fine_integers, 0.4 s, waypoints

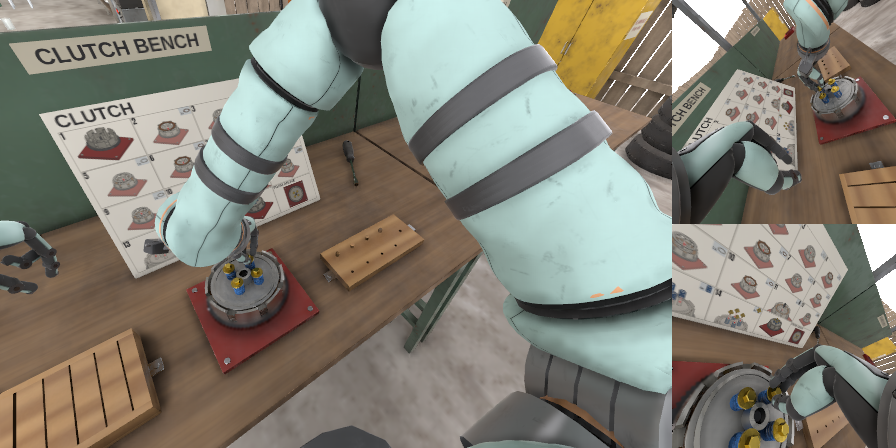R 477 -75 125, 0 -1 -100, 79 -61 0, 5, tips 8 30 103, 22 45 105, 6 51 106. L 478 176 221, 0 -1 -100, -61 79 -1, 5, tips 13 -27 105, 13 -52 106, 6 -37 62. Base. Head -29 41. Camera 118 -39 551, 60 -37 -71, -48 -87 5
47738,-7460,12496,28169,13809,-42,545,769,3001,10276,2164,4486,10504,566,5126,10608,47770,17644,22120,10165,-29703,126,455,1282,-2707,10451,1282,-5193,10565,555,-3652,6214,0,0,0,-5089,7077

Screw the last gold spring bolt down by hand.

47657,-7514,12426,28183,13862,-93,1282,765,2727,10271,2186,4935,10513,586,5517,10613,47738,17624,22133,10167,-29703,110,500,1283,-2751,10457,1252,-5242,10558,549,-3654,6186,-9,-1,-4,-5087,7077
